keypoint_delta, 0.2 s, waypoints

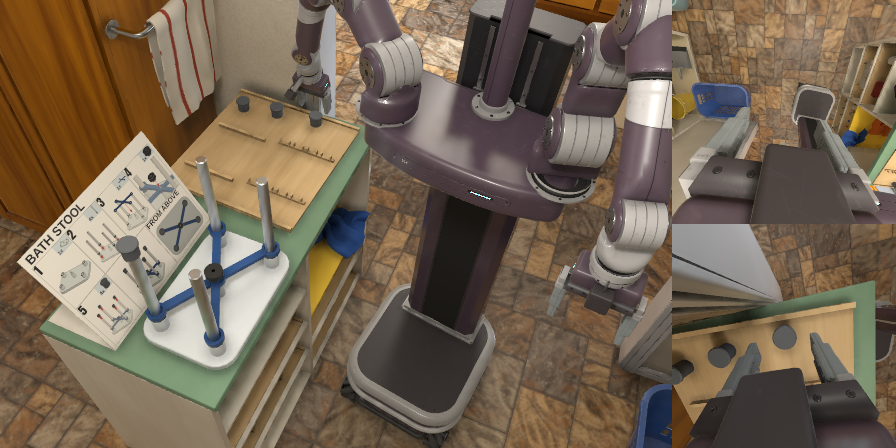R -51 1162 1393, 9 98 19, 90 1 -43, 72. L 403 828 479, 2 100 -6, -85 5 52, 94. Base. Camera 2051, 1 78 63, 100 -1 0

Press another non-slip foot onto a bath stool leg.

R501521502509500495490499503 L500500500500500500500500500 B500500500
